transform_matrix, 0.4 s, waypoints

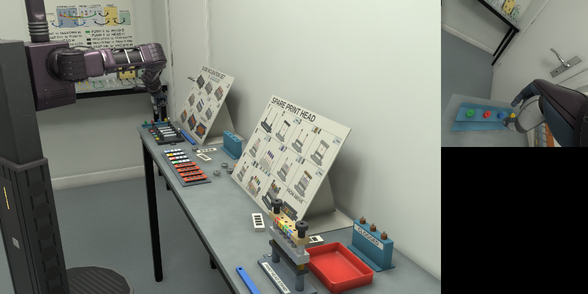R 594 45 70, -1 -1 -100, 87 49 -1, 13, tips 13 21 105, 13 57 105, 5 36 62, -8 34 55, -18 33 50. Base. Camera -697 -1464 559, 71 62 -33, 65 -76 -3
matrix: -0.490 0.872 -0.007 0.594 0.872 0.490 -0.005 0.045 -0.001 -0.009 -1.000 0.070; gripper: 0.013; thumb: 0.013 0.021 0.105; index: 0.013 0.057 0.105; middle: 0.005 0.036 0.062; ring: -0.008 0.034 0.055; little: -0.018 0.033 0.050
base: 0.000 0.000 0.000

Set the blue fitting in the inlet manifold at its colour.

matrix: -0.493 0.870 0.002 0.598 0.870 0.493 0.006 0.046 0.005 0.005 -1.000 0.027; index: 0.012 0.057 0.105
